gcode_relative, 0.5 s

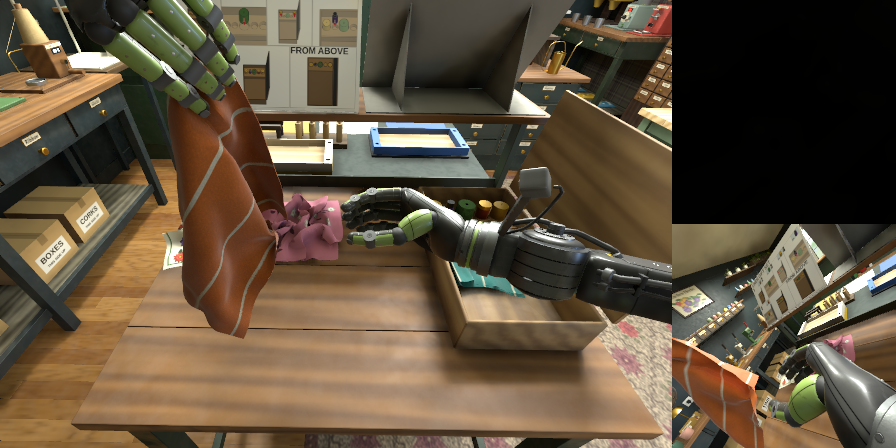R 425 -14 273, -10 98 -16, 100 10 1, 40, tips 15 20 124, 21 74 125, 4 75 125, -13 75 122, -28 77 109. L 392 132 447, 29 -44 -85, 92 37 12, 0, tips 16 -39 125, 21 -52 126, 2 -47 125, -13 -47 121, -28 -49 109. Base. Head 0 40. Camera 108 13 538, 76 -1 -65, 0 -100 1

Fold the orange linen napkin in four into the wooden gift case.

T1 G91 G1 X-2.6 Y11.5 Z4.9 A1.0 B0.1 C1.5 S39.8
T2 G91 G1 X-6.3 Y0.3 Z-5.4 A1.4 B-2.7 C-13.2 S0.0
